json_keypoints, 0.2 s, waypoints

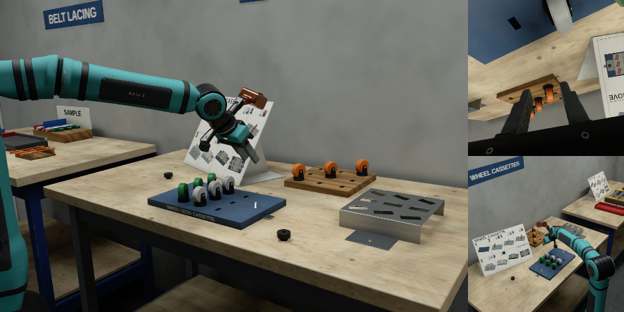R 723 -40 127, 61 10 -79, -15 99 1, 40. Camera 89 -1094 420, 47 85 -23, 87 -49 -4
{"arm": {"points": [650.3, -51.1, 221.1, 727.8, -69.2, 126.5, 719.0, -10.0, 126.9]}}

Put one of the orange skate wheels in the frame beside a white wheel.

{"arm": {"points": [716.2, -37.6, 219.8, 792.2, -61.1, 125.1, 787.5, -1.4, 125.4]}}
